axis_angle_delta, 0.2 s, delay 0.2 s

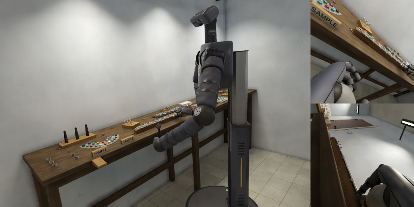R 306 -296 38, 88 -26 -40, 47 58 67, 0, tips 16 39 125, 17 50 125, 6 44 68, -10 41 60, -21 40 55. L 354 123 13, -53 -81 -24, -85 49 21, 28, tips 16 -17 107, 17 -77 108, 6 -44 74, -10 -40 66, -21 -39 60. Base. Camera 228 1330 521, 14 -97 -22, -99 -13 -9

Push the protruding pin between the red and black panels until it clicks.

right position: 1.2 -1.0 -0.1; rotation: -0.35 -0.54 -0.76 0.8; thumb: 0.0 0.8 -0.3; index: 0.1 -0.8 -0.3; middle: 0.0 0.0 0.0; ring: 0.0 0.0 0.0; little: 0.0 0.0 0.0
left position: 0.2 -0.2 -0.1; rotation: 0.62 0.78 0.00 0.2; gripper: 2.8; thumb: 0.0 0.0 0.0; index: 0.0 0.0 0.0; middle: 0.0 0.0 0.0; little: 0.0 0.0 0.0
base: 0.0 0.0 0.0
